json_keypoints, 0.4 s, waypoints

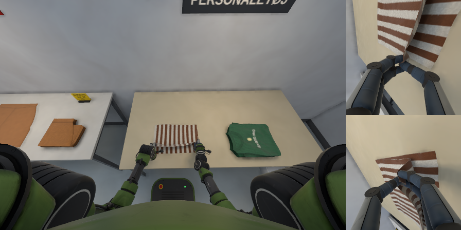R 431 -193 869, 61 0 -79, -78 14 -61, 0, tips 0 -7 143, 12 -2 144, -12 3 146. L 410 151 869, 67 0 -75, -74 -14 -66, 0, tips 0 1 141, 12 -6 145, -12 -2 143. Base. Head 0 57. Camera 101 0 1829, 54 0 -84, 0 -100 0
{"right": {"points": [357.8, -193.0, 963.8, 439.1, -194.3, 875.0, 423.5, -191.5, 862.9], "thumb": [0.0, -7.5, 143.2], "index": [11.5, -2.3, 143.9], "middle": [-11.5, 3.1, 146.3]}, "left": {"points": [330.3, 150.4, 957.9, 403.0, 149.4, 861.9, 417.7, 152.2, 875.1], "thumb": [0.0, 1.3, 140.9], "index": [11.5, -6.2, 145.1], "middle": [-11.5, -1.9, 143.0]}, "base": [0.0, 0.0, 0.000], "head": [0.001, 1.002]}

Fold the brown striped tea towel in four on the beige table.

{"right": {"points": [361.6, -193.1, 966.0, 443.0, -194.4, 877.2, 427.3, -191.6, 865.1], "thumb": [0.0, 18.2, 127.1], "index": [11.5, -19.9, 132.8], "middle": [-11.5, -19.8, 132.8]}, "left": {"points": [333.5, 151.3, 960.1, 406.2, 150.3, 864.1, 420.9, 153.1, 877.3], "thumb": [0.0, -17.8, 128.4], "index": [11.5, 13.7, 134.1], "middle": [-11.5, 12.3, 134.3]}, "head": [-0.001, 1.003]}
